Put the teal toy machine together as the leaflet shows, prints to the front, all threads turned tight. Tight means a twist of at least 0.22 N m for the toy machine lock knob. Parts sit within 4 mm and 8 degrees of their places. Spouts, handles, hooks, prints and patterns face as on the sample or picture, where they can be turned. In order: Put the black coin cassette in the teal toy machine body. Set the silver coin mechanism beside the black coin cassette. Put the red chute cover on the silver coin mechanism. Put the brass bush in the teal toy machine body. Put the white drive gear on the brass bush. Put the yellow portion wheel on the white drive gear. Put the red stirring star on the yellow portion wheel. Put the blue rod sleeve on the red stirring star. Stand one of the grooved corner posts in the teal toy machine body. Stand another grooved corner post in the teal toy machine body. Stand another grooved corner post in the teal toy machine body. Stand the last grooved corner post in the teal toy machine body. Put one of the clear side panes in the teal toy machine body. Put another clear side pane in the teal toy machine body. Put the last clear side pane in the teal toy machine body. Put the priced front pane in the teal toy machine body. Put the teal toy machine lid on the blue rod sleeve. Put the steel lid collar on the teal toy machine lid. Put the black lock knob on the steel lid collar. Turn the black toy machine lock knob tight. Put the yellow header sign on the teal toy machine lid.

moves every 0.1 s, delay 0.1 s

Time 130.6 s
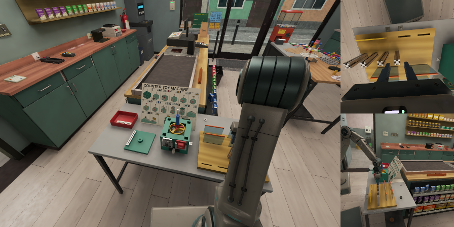C541 R585650358501600500403500523039e542534306 E499541

hold
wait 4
R500507500
R500515500500501500500
R500523500
R500524500e502510517
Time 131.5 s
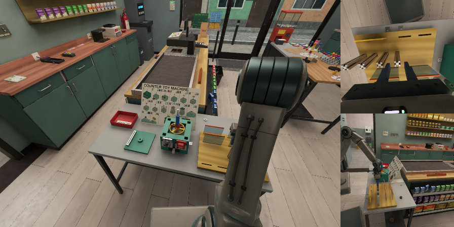C541 R585653358501600500403501523039e542535308 E499541

R500522500
R500516500
R499509500
R500505500
hold
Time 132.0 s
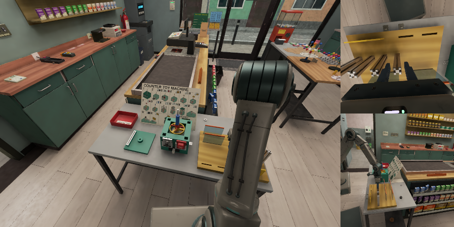C541 R585662358501600500403501524039e544539314 E499541

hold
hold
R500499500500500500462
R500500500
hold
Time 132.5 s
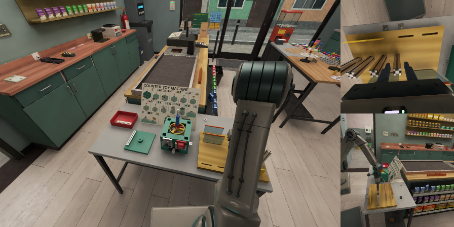C541 R585663358501600500403501524024e544539315 E499541

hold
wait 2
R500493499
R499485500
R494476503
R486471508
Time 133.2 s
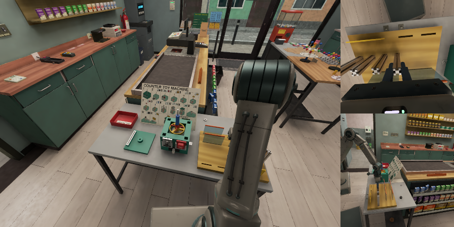C541 R585659358501600501403501524020e543538313 E499541

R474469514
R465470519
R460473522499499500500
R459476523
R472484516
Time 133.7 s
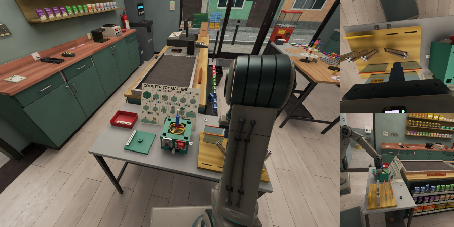C541 R570644366501600500403501523000e535533306 E499541

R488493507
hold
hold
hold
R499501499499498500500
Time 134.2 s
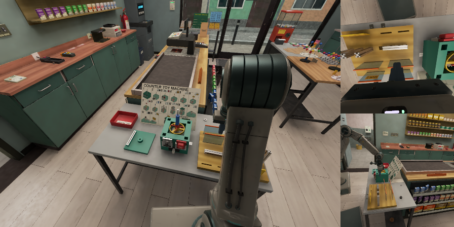C541 R564641369501600500403501523000e532533305 E499541

R498503499498495500500
R496506499497491500500
R495508499496488501500
R495510498495485501500
R494511498495484500540
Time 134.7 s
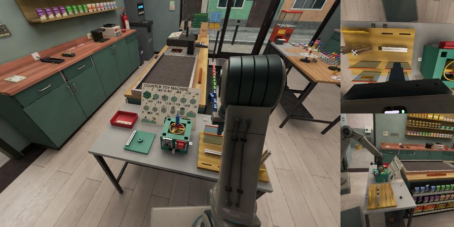C541 R563644369500600495400501509000e532534307 E499541

R493512498494483500500
R493512498494482500500
R494512498494482499500
R494512498494482499500
R494511498494482498500
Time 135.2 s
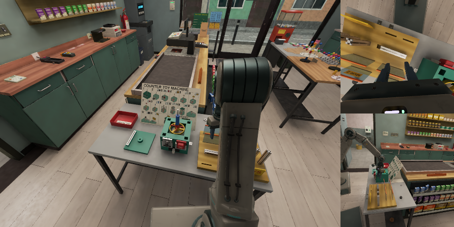C541 R559650368504599485402501479040e532537313 E499541

R494512498494482498500
R494511499495482498500
R495511499495482497500
R495511499495482497500
R494512498495482497500
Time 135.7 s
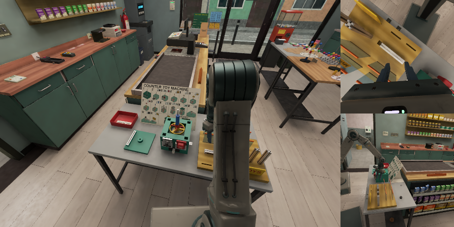C541 R557656367514597478414501449040e529540318 E499541

R495512499495482496500
R496512499496482496500
R495511500496482496500
R495511499496482495500
R495511500496482495500
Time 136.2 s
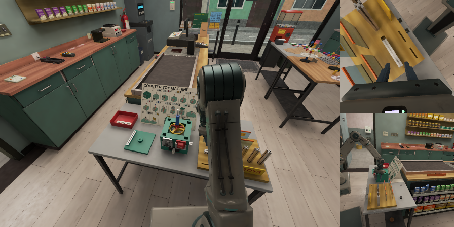C541 R554662367527593477434501425040e525543321 E499541

R495512500497482495500
R495512500497483495500
R495512500497483495500
R495511501498484495500
R496511501499486495500
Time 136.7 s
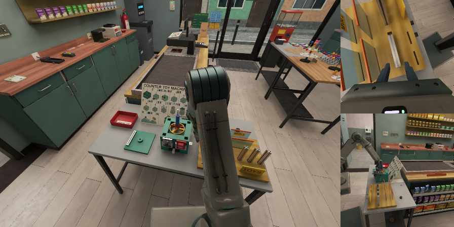C541 R552668367542589482460500408040e518546324 E499541

R498509501499490496500
R500508500499493498500
R502507500
R502505499
hold
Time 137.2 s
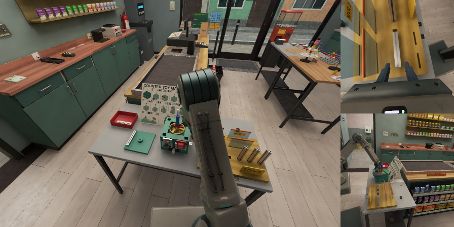C541 R551672367548587487473500404040e513549326 E499541

hold
R500500500
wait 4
R501501500
R502503500
R503505499
R503505499
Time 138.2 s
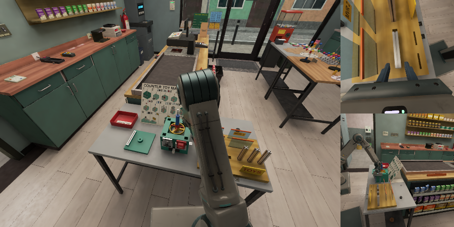C541 R552673367548587487473500404040e513549327 E499541

R504505498
R504505499500499499500
R504505499
R502505499
R503505499
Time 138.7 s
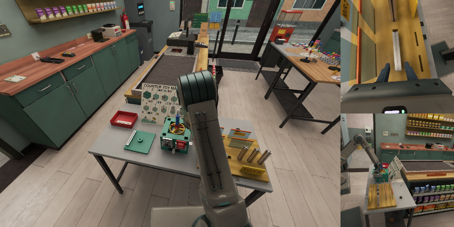C541 R553676367549586487474501403040e513551328 E499541

R503505499
R504505499
R503505499
R503505499
R503505499
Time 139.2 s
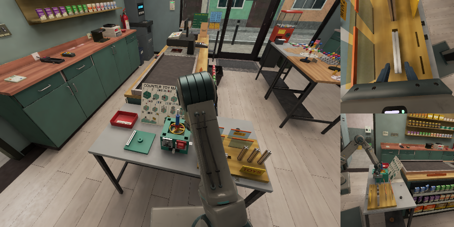C541 R555679366549586487474501403040e513553330 E499541

R504505499
R504505499
R504505499
R503505499500499500500
R503504499
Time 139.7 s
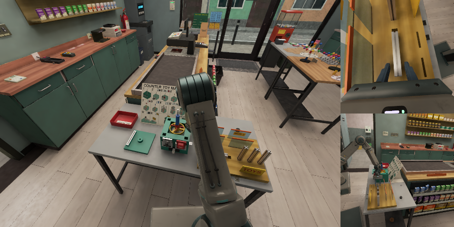C541 R557681366549586488474501403040e513554331 E499541

R502503499
hold
hold
hold
R500500500500500500460
hold
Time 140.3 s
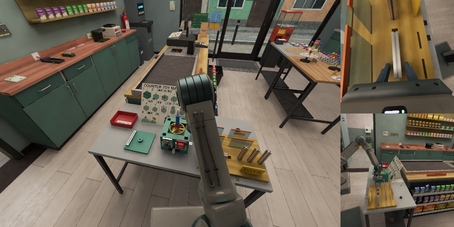C541 R557682365549586488475501403040e513555332 E499541

hold
hold
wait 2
R499493501500500501500e500495495
R496486502501500503500
R491477505502500506500
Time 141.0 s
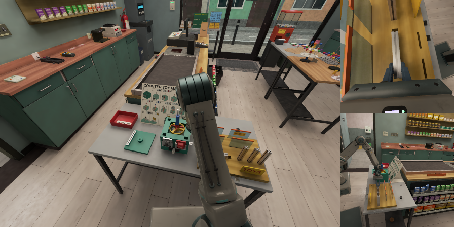C541 R557681366548587488475501403019e513554331 E499541

R486471509502501510500
R480467513503501514500
R477466515504500517500
R475466516505500518500
R474467517505500518500
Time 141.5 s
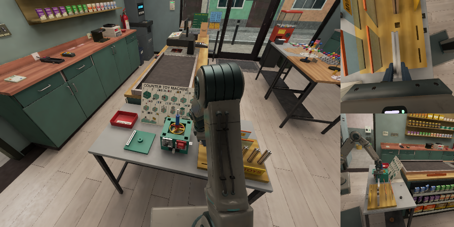C541 R548666371528596493474501403019e524543321 E499541

R474467517504500519500
R474467517504500519500
R475467518505500519500
R474468518505500518500
R475468520504500518500
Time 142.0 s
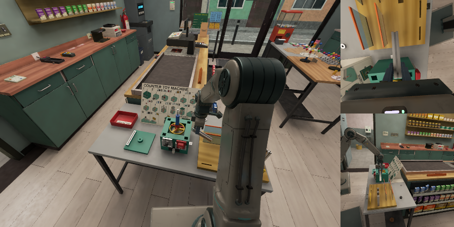C541 R535649380497600502474501403019e535536311 E499541

R477468522504500518500
R479469525505500519500
R480469526505500519500
R480471528505499518500
R479473528504499518500
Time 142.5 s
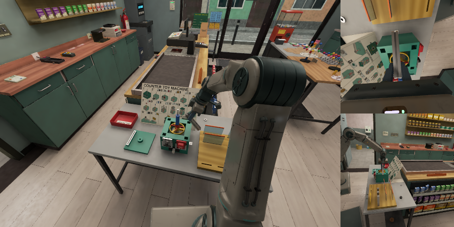C541 R524633392466593510474501403019e542535309 E499541

R477478527504499518500
R476481526505500519500
R475485524505500519500
R473489522504500518500
R471495518504499518500
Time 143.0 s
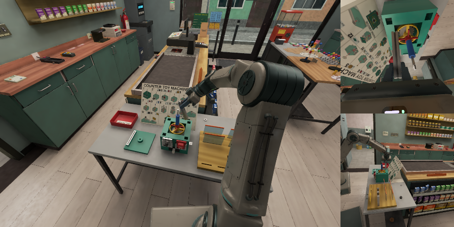C541 R512623405438577516475500403019e549540316 E499541

R470500515505499518500e511515517
R472505511504500517500
R476507508503500514500
R482510505502500511500
R487510503502500508500
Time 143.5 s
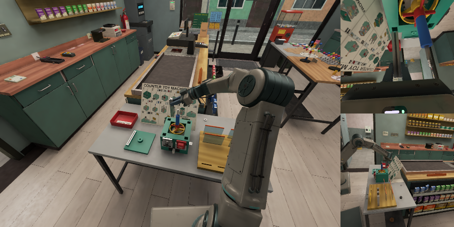C541 R499624412420556520476500403019e555548324 E499541

R492509501
R497505500
hold
R500501500
R500500500500500501500
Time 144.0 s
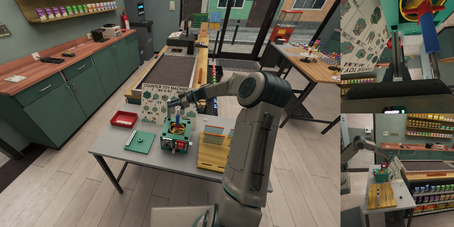C541 R496628413417551521476500403019e557552327 E499541

R500500500
hold
hold
hold
R500501500
R500503500
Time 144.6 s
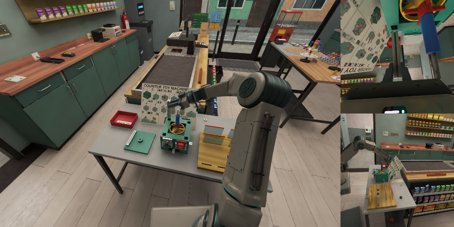C541 R496628413416551521476500403019e557552327 E499541

R500506500500500499500
R500506499
R500506499
R500506500
R500506500
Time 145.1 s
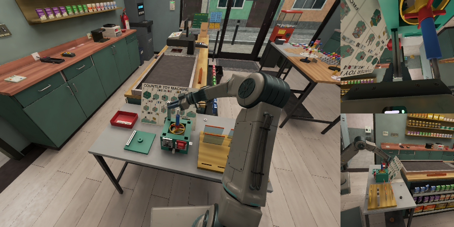C541 R496631413417551521476500403019e558553328 E499541

R500506500
R500506500
R501506500
R500506500
R501506499500500499500
